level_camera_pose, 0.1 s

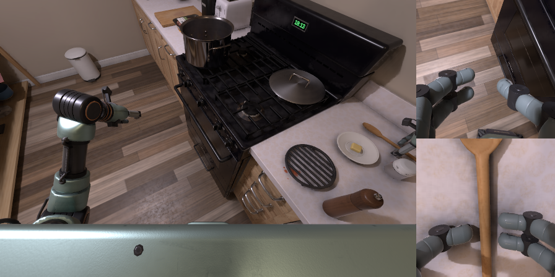R 773 565 313, 17 98 12, 81 -20 54, 24, tips 0 -21 130, 12 20 130, -12 20 131. L -298 468 396, 2 83 56, 99 -9 10, 24, tips 0 21 145, 12 -20 146, -12 -20 147. Base. Head 0 57. Camera 1484, 0 84 54, 100 0 0
R693641328517598512581480554024t500500500i500500500m500500500 L425617349502583556599491510024t500500500i500500500m500500500 B500500500 E500500

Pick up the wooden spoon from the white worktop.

R693641328517598512581479554015t500505500i500495500m500495500 Lt500501500i500501500
